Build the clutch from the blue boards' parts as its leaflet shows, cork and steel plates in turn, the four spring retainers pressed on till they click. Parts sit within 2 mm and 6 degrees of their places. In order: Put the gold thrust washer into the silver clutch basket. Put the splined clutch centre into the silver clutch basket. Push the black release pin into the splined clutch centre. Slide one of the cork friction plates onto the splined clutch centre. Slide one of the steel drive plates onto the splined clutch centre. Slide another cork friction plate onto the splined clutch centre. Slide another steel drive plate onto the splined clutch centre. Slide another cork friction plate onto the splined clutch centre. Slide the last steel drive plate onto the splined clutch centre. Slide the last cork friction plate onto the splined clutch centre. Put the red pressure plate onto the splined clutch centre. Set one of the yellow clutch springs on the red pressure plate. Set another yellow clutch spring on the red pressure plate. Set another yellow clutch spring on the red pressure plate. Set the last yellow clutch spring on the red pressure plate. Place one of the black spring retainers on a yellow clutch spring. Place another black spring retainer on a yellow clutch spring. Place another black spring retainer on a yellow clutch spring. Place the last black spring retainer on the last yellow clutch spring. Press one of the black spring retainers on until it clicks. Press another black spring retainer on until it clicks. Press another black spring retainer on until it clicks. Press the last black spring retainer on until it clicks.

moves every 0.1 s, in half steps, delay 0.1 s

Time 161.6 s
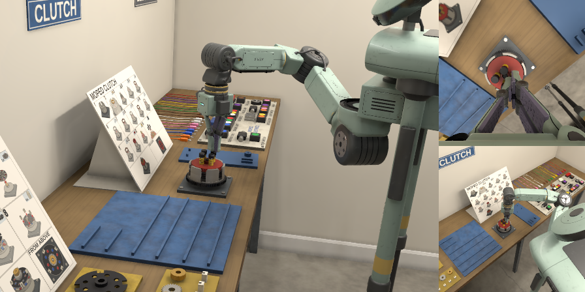C519 R503620607500600500583500555000e574571662

hold
R500512500
R500524500
R500528500
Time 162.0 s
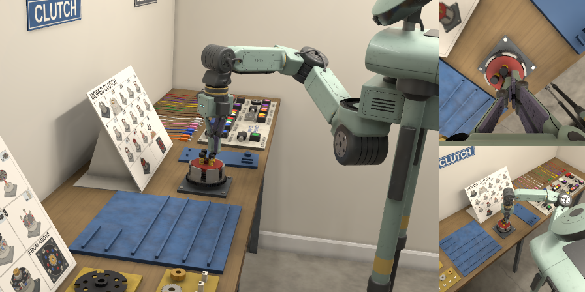C519 R503621607500600500583500555000e574571662

R500536500
R500536500499500498500
hold
hold
R500520500
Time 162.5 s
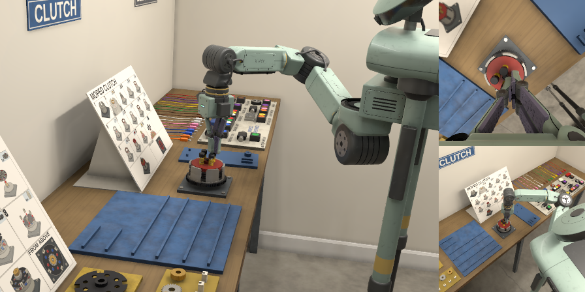C519 R503622607499600500583501555000e574571662

R496504501
R483492505
R467484508
R468492506
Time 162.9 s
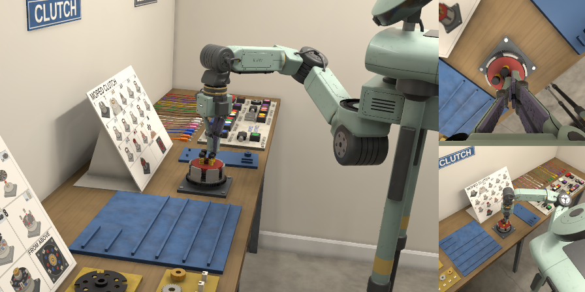C519 R502621607500600500583500555000e573571661

R477506504
R489518502
R496524501
R500528500
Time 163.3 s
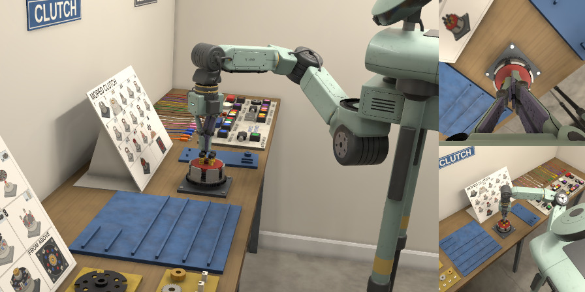C519 R497621608500600500583500555000e569571660

R500536500
R500536500
hold
hold
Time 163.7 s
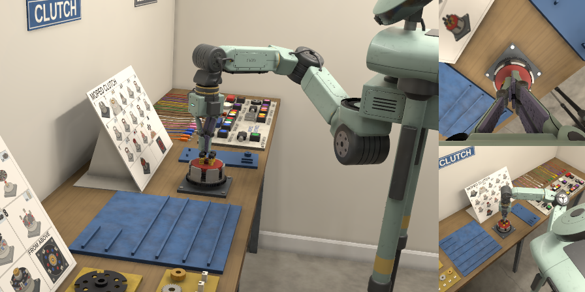C519 R497622608499600500583501555000e569571661

R500520500
R499504498
R495492483
R492484467
R495492467e478496490
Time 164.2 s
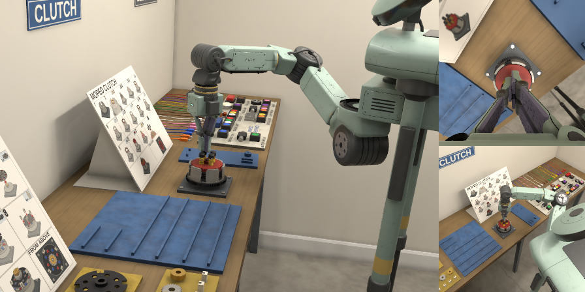C519 R496621607500600500583500555000e568571660

R496506477
R498520489
R499524496
R500528500
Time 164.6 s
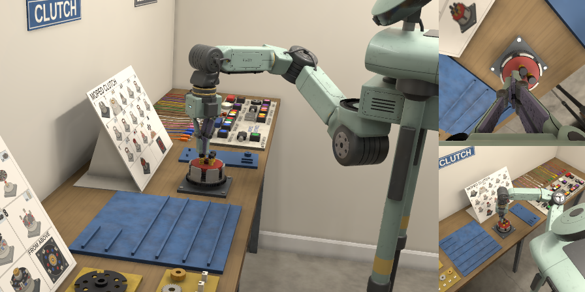C519 R495621602500600500583500555000e565571658

R500534500
R500536500
hold
hold
R500520500
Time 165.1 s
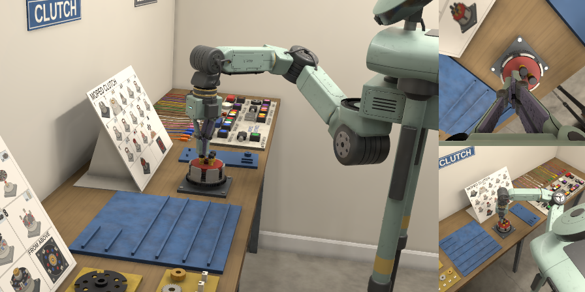C519 R495622601499600500583501555000e565571658

R503504500
R519492497
R533484492
R532490494
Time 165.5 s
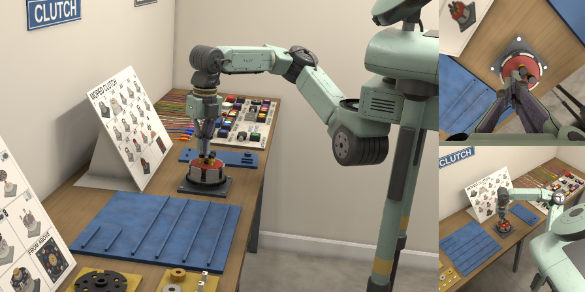C519 R497621601500600500583500555000e566570658

R523508496
R511520498
R503524500
R500528500
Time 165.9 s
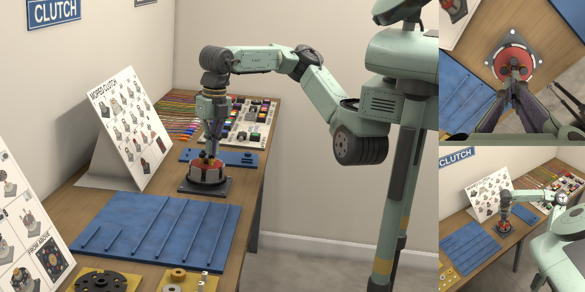C519 R502621600500600500583500555000e569570660

R500534500
R500536500
hold
hold
R500524503
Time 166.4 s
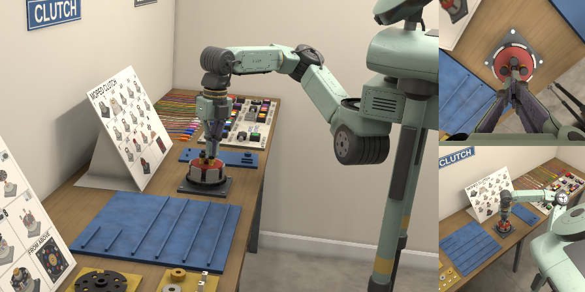C519 R502622600499600500583501555000e569570660

R501512502
R500494500
R500478500
R500472500
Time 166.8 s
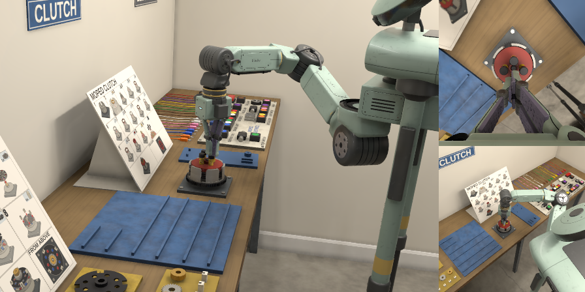C519 R502621600500600500583500555000e569569659

R502480499
R500490500
hold
hold
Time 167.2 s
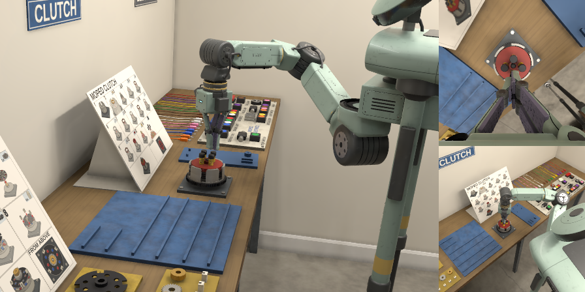C519 R502617600500600500583500555000e570567659

hold
R509488498500500500540e504502502
R519474497500500500540
R526466496500500500540
R527464495500500500540
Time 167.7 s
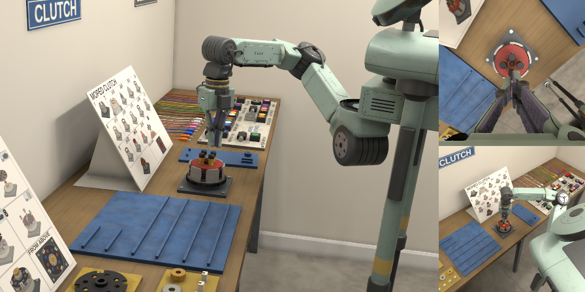C519 R503615600500600500583500555001e571567659

R530462495500500500540
R530460495500500500540
R529460496499500498540
R527462495500500497540
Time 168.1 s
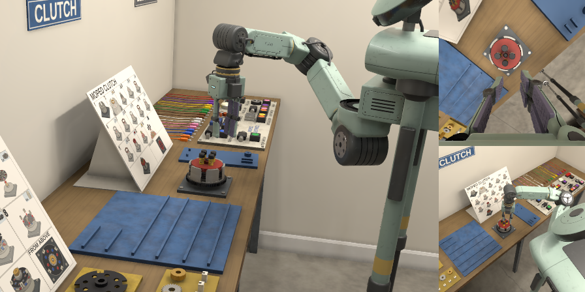C519 R510605598499600500583501555038e576563658

R523470496502500499540
R517478495500500500540
R507490499500500500535
hold
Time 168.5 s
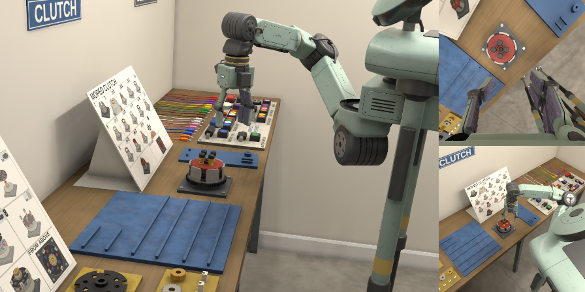C519 R515599598500600500583500555074e579561658

R500500500
hold
hold
hold
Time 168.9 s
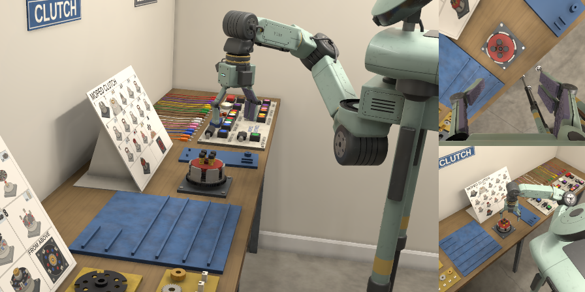C519 R516598598500600500583500555100e579560657

hold
hold
hold
hold
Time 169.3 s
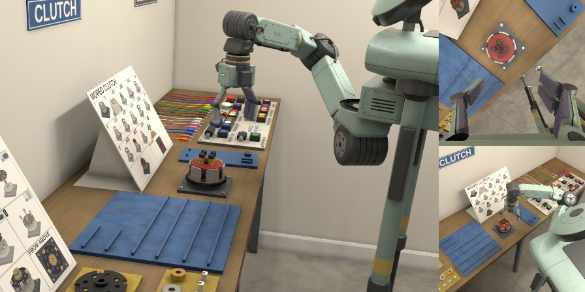C519 R516598598500600500583500555100e579560657

hold
hold
hold
hold
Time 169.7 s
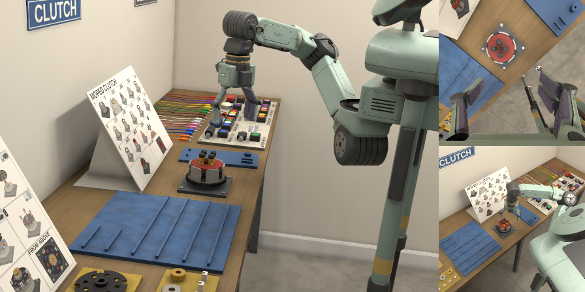C519 R516598598500600500583500555100e579560657

done
